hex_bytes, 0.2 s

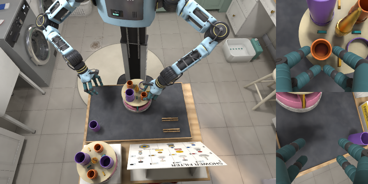R -260 867 488, 36 87 -34, -23 -27 -94, 58, tips 19 -37 131, 19 37 131, -19 36 131, -19 -37 131. L 43 879 452, -44 90 -2, -3 1 100, 37, tips 19 25 131, 19 -27 132, -19 -9 126, -19 10 126. Base. Camera 1034, -1 88 47, 100 1 0

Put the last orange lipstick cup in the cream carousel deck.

7E799888F73E6D43DA7728008008008008008008008008008008008008107956AD8258447D188B8008338008007DE800800766823800894823800800800
